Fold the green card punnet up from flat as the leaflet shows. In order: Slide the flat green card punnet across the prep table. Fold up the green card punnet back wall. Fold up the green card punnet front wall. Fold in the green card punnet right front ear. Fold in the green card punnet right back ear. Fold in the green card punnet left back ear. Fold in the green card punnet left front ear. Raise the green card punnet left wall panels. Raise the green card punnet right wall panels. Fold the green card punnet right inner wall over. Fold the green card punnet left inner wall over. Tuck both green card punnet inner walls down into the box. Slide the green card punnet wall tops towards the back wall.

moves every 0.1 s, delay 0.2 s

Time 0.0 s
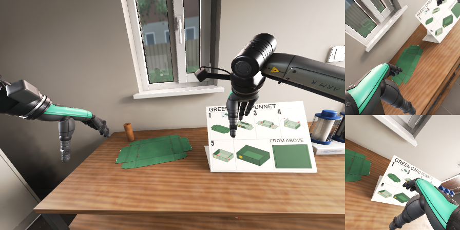C521 R547543336500600500542500591096t515488623i521606624m504606625r487607622l472604602e590527255 L435540321501600500458501409096t515512623i521394624m504394625r487393622l472396602e376549259 E525510

hold
R500496499e500493498 L500496499
R499488498e500480494 L500489498e503500508
R499478498501500500500e498467490 L499480498501500499500e505496512
R499472498e496462489 L500473498e504487511
R500472498e495463490 L500473499e503481510
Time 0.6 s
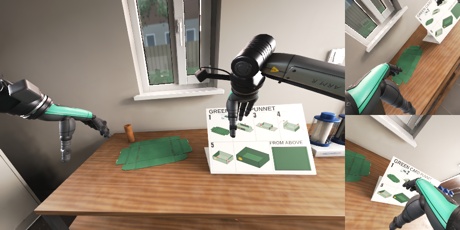C520 R547542338500600501542499591096t515488623i521606624m504606625r487607622l472604602e591524255 L436540323501600501458501409096t515512623i521394624m504394625r487393622l472396602e378553263 E525510

R500479500e495472493 L501479500e503484507
R500482501e495475494 L501482501e502484504
R501484501e496476494 L501483501e502485502
R501485501e496476494 L501483501e503486503
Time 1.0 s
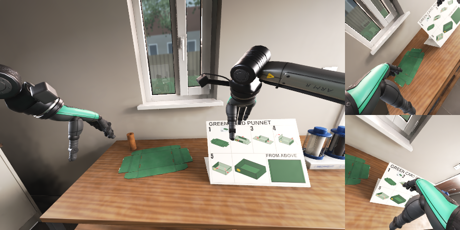C518 R550543342500600501542499591096t515488623i521606624m504606625r487607622l472604602e591522256 L439541327501600501458502409096t515512623i521394624m504394625r487393622l472396602e381556272 E525510

R500488501500500500500e496476494 L501485501500501500500e504488502
R500494501e497484496 L501494501e505496503
R500501500499500500500e499495499 Le504503503
R501503501
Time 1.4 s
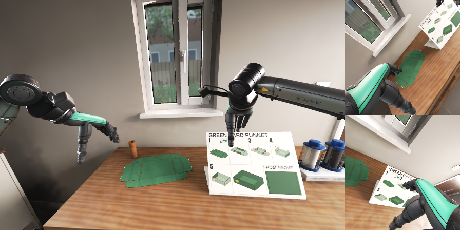C515 R552548347500600501542499591096t515488623i521606624m504606625r487607622l472604602e591522258 L441545332501600501457501410096t515512623i521394624m504394625r487393622l472396602e385561277 E525510

hold
hold
hold
B502505504
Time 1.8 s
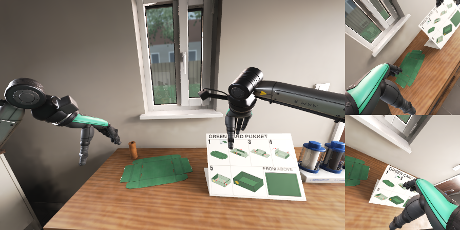C516 R552548346500600500542500591096t515488623i521606624m504606625r487607622l472604602e591522257 L441546332501600501457501410096t515512623i521394624m504394625r487393622l472396602e385562277 E525510

B506514512
B510526522
L496502505499500500500 B514537531
B518547539
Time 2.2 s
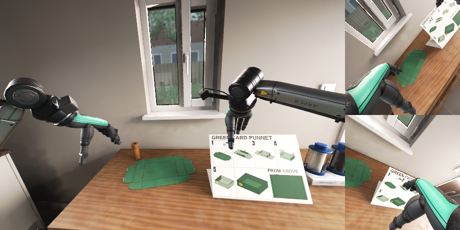C515 R552548347500600501542500591096t515488623i521606624m504606625r487607622l472604602e591522257 L441545332500600501457501410096t515512623i521394624m504394625r487393622l472396602e385562279 E525510

B520554545
B522559549
B522561551
B522560551
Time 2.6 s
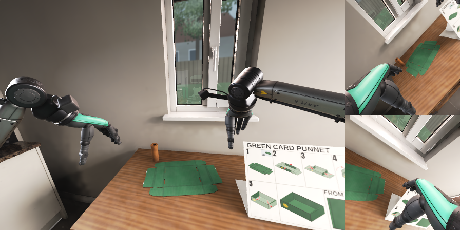C516 R552548346500600500542500591096t515488623i521606624m504606625r487607622l472604602e591522257 L441545332500600500457501410096t515512623i521394624m504394625r487393622l472396602e385561277 E525510

L499500499 B521557548
B520552543
B517544537
B513533529
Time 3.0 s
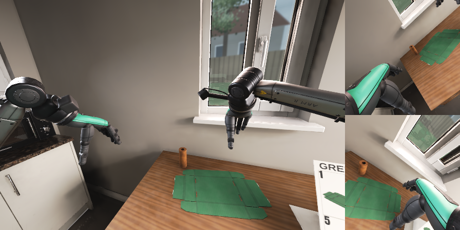C516 R552548346500600500542500591096t515488623i521606624m504606625r487607622l472604602e591522257 L441546332501600500457501410096t515512623i521394624m504394625r487393622l472396602e386561277 E525510

B509522519
B504510509
hold
hold
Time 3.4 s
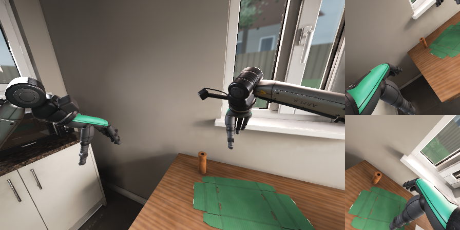C516 R552548346501600500542500591096t515488623i521606624m504606625r487607622l472604602e592522257 L441546332501600500457501410096t515512623i521394624m504394625r487393622l472396602e386561277 E525510

hold
hold
hold
hold
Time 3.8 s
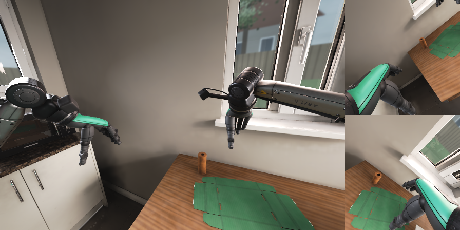C515 R552548347500600500542500591096t515488623i521606624m504606625r487607622l472604602e591522258 L441545332500600501457501410096t515512623i521394624m504394625r487393622l472396602e385562278 E525510

hold
hold
hold
hold
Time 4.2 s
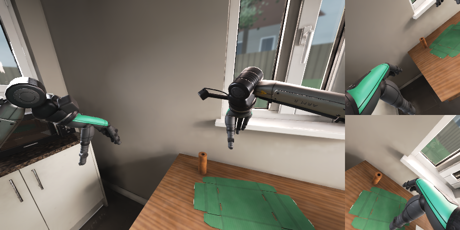C516 R552548347500600500542500591096t515488623i521606624m504606625r487607622l472604602e591522258 L441546332500600501457501410096t515512623i521394624m504394625r487393622l472396602e385562278 E525510

E493507
E471530
E441560
E416585
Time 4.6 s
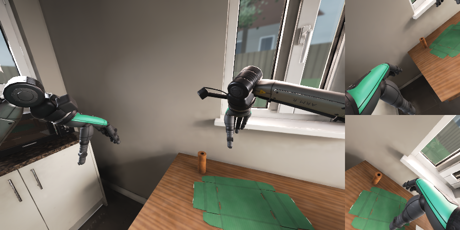C518 R548547348500600500540500592096t515488623i521606624m504606625r487607622l472604602e590521260 L438545330500600501460501408096t515512623i521394624m504394625r487393622l472396602e384561274 E523512

E411590
E430571
hold
hold
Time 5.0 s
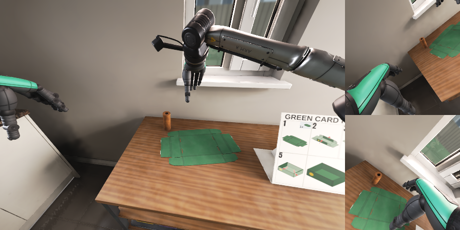C538 R505539360500600500507500600096t515488623i521606624m504606625r487607622l472604602e574513291 L407537307500600501493501400096t515512623i521394624m504394625r487393622l472396602e374553236 E504531

hold
hold
hold
hold
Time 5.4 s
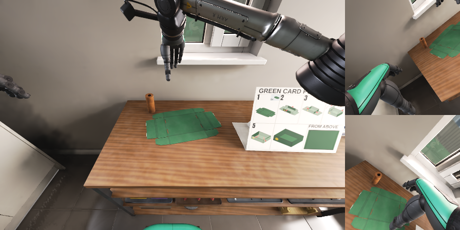C542 R497538361500600500501500600096t515488623i521606624m504606625r487607622l472604602e570512296 L402536302500600501499501400096t515512623i521394624m504394625r487393622l472396602e374552229 E500535

hold
Lt505497501i500497499m500499500
Lt534476502i501487494m500492499r500497499
Lt557446489i503478488m500478495r499488496l498496497
Lt552420469i505469477m500465486r497476488l494493495
Lt515413454i504475479m500469484r496473484l491487489
Lt485434462m501481487r497481487l490485486
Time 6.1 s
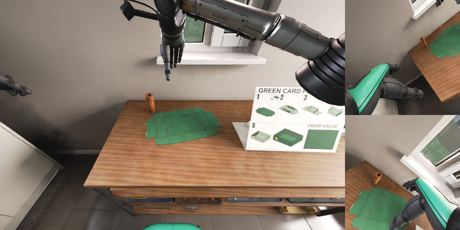C542 R497538361500600500501500600096t515488623i521606624m504606625r487607622l472604602e570512296 L402536302500600501499501400076t573463613i524373613m504371620r486380617l470394601e374552229 E500535

Li501494493m501490491r498490492l494489489
Lt489490496i499500500m500496496
Lt496505505i494521516m499518511r500507505l499498498
Lt494520511i491553526m499572516r502543517l501519511
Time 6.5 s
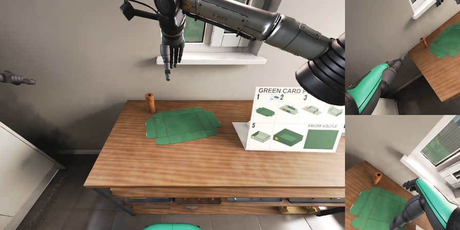C542 R497538361500600500501500600096t515488623i521606624m504606625r487607622l472604602e570512296 L402536302500600501499501400028t560399576i526362603m505350605r483361603l462382591e374551229 E500535

Lt484533511i493577519m501599483r505586499l509560508
Lt472542502i498567505m503578454r506585462l515576480
Lt470538493i501538497r505551447l513555459
Lt479525494l509519462
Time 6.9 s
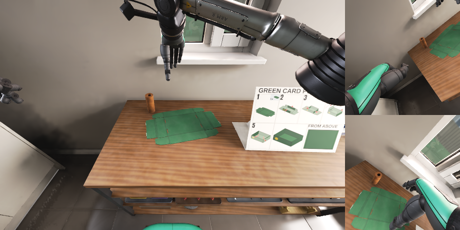C542 R497538361500600500501500600096t515488623i521606624m504606625r487607622l472604602e570512296 L402536302500600501499501400000t543430588i516437628m505450596r488446603l469442599e374552229 E500535

Lt491509496i500502499m500501495
Lt498503499i499500500r500500497l501499494
Rt505503501i500503499 Lt498503498i500503499
Rt534524502i501513494m500508499r500503499 Li500504499m500500499r500500499l500500499
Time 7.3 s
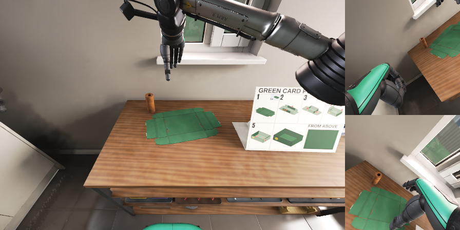C542 R497538361500600500501500600096t515488623i521606624m504606625r487607622l472604602e570512296 L402536302500600501499501400000t523453582i517449625m506456575r490460567l478461561e374552229 E500535

Rt557554489i503522488m500522494r499512496l498504497 Li500503499
Rt552580469i505531477m500535486r497525488l494507495
Rt515588454m500532484r496527484l491513489
Rt485566462m501521486r497519486l490516486
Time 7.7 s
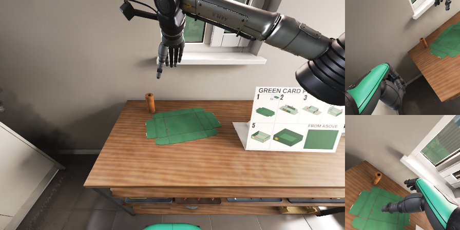C542 R497538361500600500501500600075t573537613i524627613m504629620r486620617l470606601e570512296 L402536302500600501499501400000t521456580i517454624m506456574r490460566l478461560e374552229 E500535

Ri501507493m501512489r498510492l494511489
Rt487510496i499501499m500505495l497505494
Rt496495505i494479515m499482512r500493506l499501499
Rt495480511i491445527m499428519r502453519l501480511
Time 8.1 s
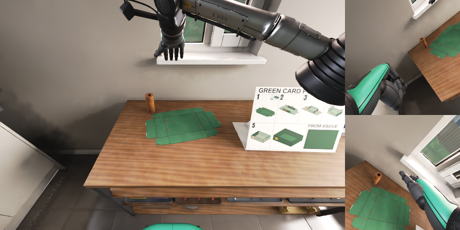C542 R497538361500600500501500600029t559601576i526640601m505652604r483640603l462618591e570512296 L402536302500600501499501400000t521456580i518454624m506456574r490460566l478461560e374552229 E500535

Rt485466511i493422520m501399486r505412499l509440508
Rt473457502i498430505m503420456r506415461l515424480
Rt471462493i500460497m502464455r505450450l513446458
Rt480476495i501486497r502487467l509481465
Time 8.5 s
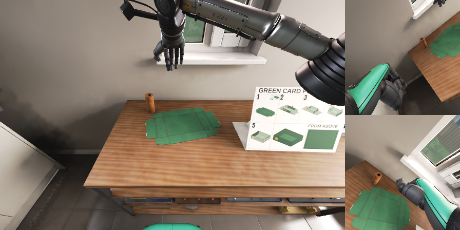C542 R497538361500600500501500600000t543570588i517563628m505550597r488553603l469558598e570512296 L402536302500600501499501400000t521456580i518454624m506456574r490460566l478461560e374552229 E500535

Rt490489496i500497499m500499493l503498486
Rt496498498r500500494l501500495
R499500500500500501500t497499499r500501495l500500496
R496502499499500504500t499499499
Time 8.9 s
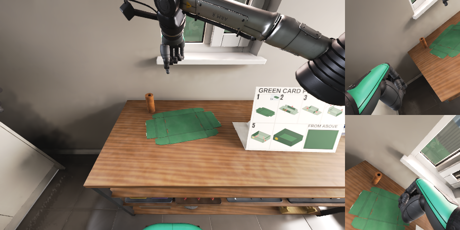C542 R497538361500600500501500600000t523545581i517548625m506544575r490540570l478538563e570512296 L402536302500600501499501400000t521456580i518454624m506456574r490460566l478461560e374552229 E500535

R491505496496501509500t499499499r500500499
R484508494493502516500t499500499e505508501
R477509491490504524500e508511501
R471508488486506530500i500502501e509513501
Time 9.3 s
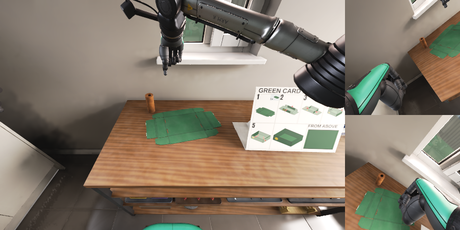C542 R494540360491600496502504600000t522544581i517546624m506544574r490540566l478538560e570514297 L402536302500600501499501400000t521456580i518454624m506456574r490460566l478461560e374552229 E500535

R467503485481508536500e511519501
R466496484475512542500e514522500
R468486485469515547500e516525499
R473474488463518551500e518527497
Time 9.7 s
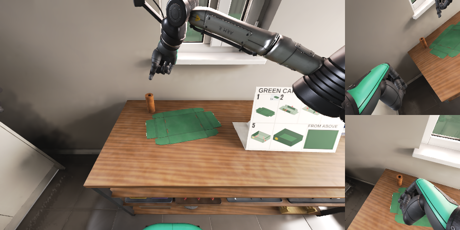C542 R479541354446582479504528596000t521544580i518548625m506544574r490540566l478538560e574519297 L402535302500600501499501400000t521456580i518454624m506456574r490460566l478461560e374551229 E500535

R482465495456521553500e519529495
R496457506449523555500e520530493
R513454519443523556500e520533491
R531458532438522557500e520534489
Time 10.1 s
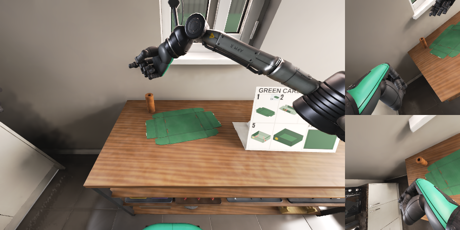C542 R468524351402495480484579559000t521544580i518548625m506544574r490540566l478538560e582533295 L402535302500600501499501400000t521456580i518454624m506456574r490460566l478461560e374552229 E500535

R548468544434521557500e520533486
R563484552432520558500e520532484
R574502554432518559500e520531481
R580524552433517559500
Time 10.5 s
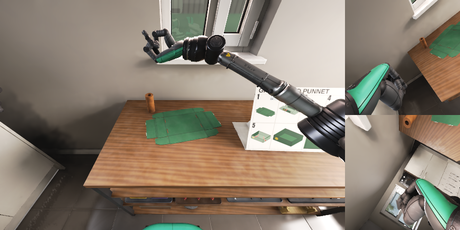C542 R487508371441435547425566497000t521544580i518548625m506544574r490540566l478538560e591545290 L402535302500600501499501400000t521456580i518454624m506456574r490460566l478461560e374551229 E500535

R582541546436517559500
R579556536440517558500
R573566525444517555500e515522478
R564571512449518552500e515516479
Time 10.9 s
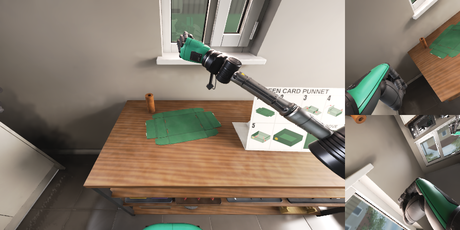C541 R523526392501485599403477498000t521544580i518548625m506544574r490540566l478538560e598556281 L402536302500600501499501400000t521456580i518454624m506456574r490460566l478461560e374552229 E500535

R555571501454519548500e514514480
R546568492459519543500e512512481
R537561487464518537500e510509483
R529552483469517531500e508506486
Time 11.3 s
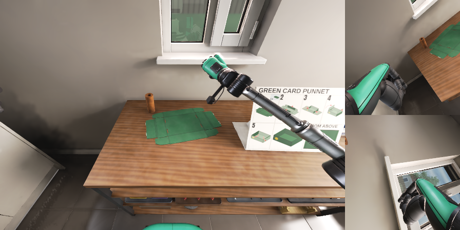C542 R545555394512549586437436545000t521544580i518548625m506544574r490540566l478538560e603560275 L402535302500600501499501400000t521456580i518454624m506456574r490460566l478461560e374551229 E500535

R522543482474515525500e507505488
R516533484480513519500e505503491
R511523488486510513500
R506513492491506507500
